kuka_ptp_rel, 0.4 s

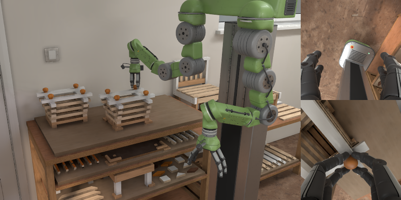R joints 77 -7 65 58 111 158 159, 175 -619 224, 0 0 -100, -57 -82 0, 3, tips 19 -10 145, 18 9 145, -18 10 145, -18 -10 145. L joints -2 -22 -9 139 127 139 -121, 264 190 89, 0 0 -100, 34 -94 0, 126, tips 18 74 147, 18 -74 147, -18 -74 147, -18 74 147. Torso joints 791. Base. Camera 1039 1027 770, -48 -81 -33, -86 51 1

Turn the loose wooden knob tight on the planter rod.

R: GRIP(8.8)
R: SET_thumb({thumb_x 0.9, thumb_y -13.8, thumb_z 5.3})
R: SET_index({index_x -2.0, index_y 19.1, index_z 7.5})
R: SET_middle({middle_x -1.0, middle_y 20.0, middle_z 8.5})
R: SET_ring({ring_x -1.0, ring_y -20.1, ring_z 8.4})
